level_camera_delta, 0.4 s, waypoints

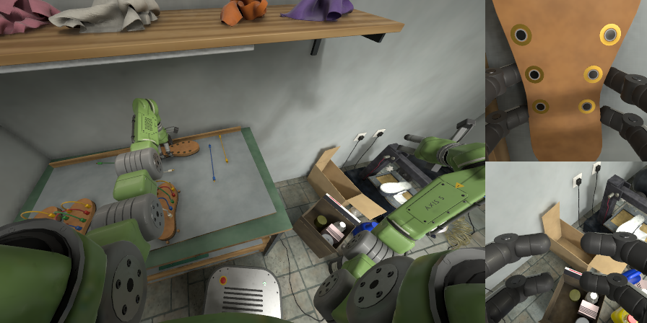R 585 395 374, 39 58 72, 88 0 -47, 22, tips 19 -19 131, 18 19 130, -18 19 131, -18 -19 131. L -389 630 567, 0 100 0, 27 0 -96, 61, tips 18 36 141, 18 -41 147, -18 -37 139, -18 36 139. Base. Camera 672, 0 78 62, 100 0 0

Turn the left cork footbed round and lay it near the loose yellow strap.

R500500500500500500501t500500500i500500500m500501500r500500500 L533498498500541501486t500482495i500527495m500529491r500472491 B500500500
